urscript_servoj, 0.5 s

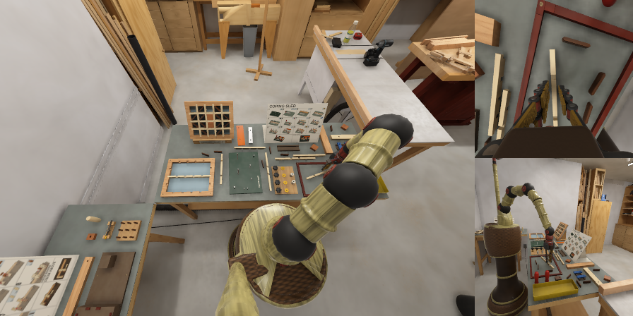R joints 58 44 33 73 0 30 25, 367 -533 897, 0 0 -100, -99 -13 0, 21. Torso joints 410. Base. Camera 42 169 1886, 48 -10 -87, -22 -98 0
servoj([1.0088, 0.7606, 0.5775, 1.2794, -0.0006, 0.5166, 0.4295])
rq_move(214)
set_torso([0.410])
set_base([0.000, 0.000, 0.0000])

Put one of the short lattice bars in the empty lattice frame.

servoj([1.0089, 0.7867, 0.5828, 1.2635, -0.0002, 0.4973, 0.4293])
set_base([0.000, 0.000, 0.0001])
